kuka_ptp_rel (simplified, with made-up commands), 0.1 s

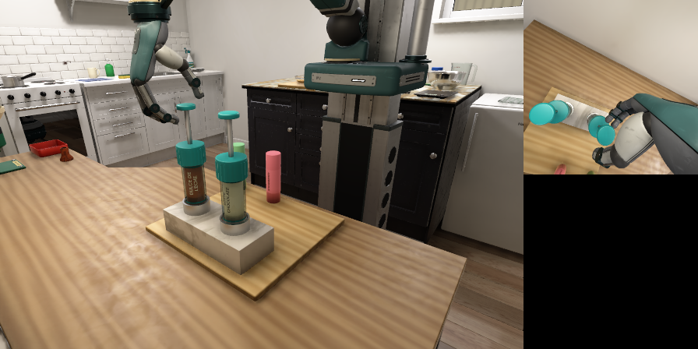R joints -2 54 55 71 19, 676 46 274, -58 18 -80, 76 -24 -60, 47, tips 15 16 124, 24 78 125, 6 78 125. Torso joints 739. Base. Camera 976 530 365, -66 -65 -38, -70 72 -2

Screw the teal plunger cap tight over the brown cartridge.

PTP_REL {A1 -0.67, A2 0.95, A3 -1.76, A4 0.88, A5 -11.74}
GRIP(47.2)
